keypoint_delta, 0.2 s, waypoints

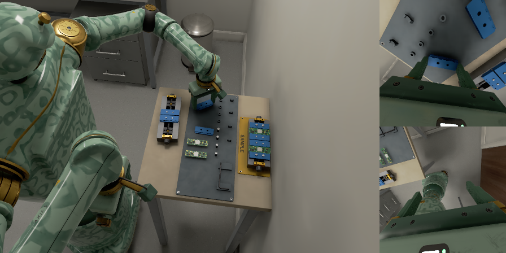R -148 649 229, 0 100 0, -13 0 -99, 110. L 64 923 719, 0 100 1, -90 0 -43, 69. Base. Camera 1804, 1 83 55, 100 -1 0

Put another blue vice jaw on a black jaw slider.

R500500500 L496472500504500501496501494 B500500500
